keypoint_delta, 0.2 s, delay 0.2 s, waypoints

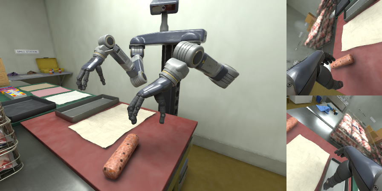R -246 147 625, 0 100 0, -58 0 -81, 96, tips 15 -12 123, 21 106 124, 4 106 125, -13 107 122, -28 104 102. L 15 201 372, -4 97 -25, 100 4 0, 72, tips 15 -3 124, 21 -90 126, 4 -91 125, -12 -91 122, -28 -92 108. Base. Camera 1206, 0 31 95, 100 0 0

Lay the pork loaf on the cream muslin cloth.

R500500500501500500501500500 L469524491495497476488499505t500501500i500500500m500501500r500500500l500500500 B500500500
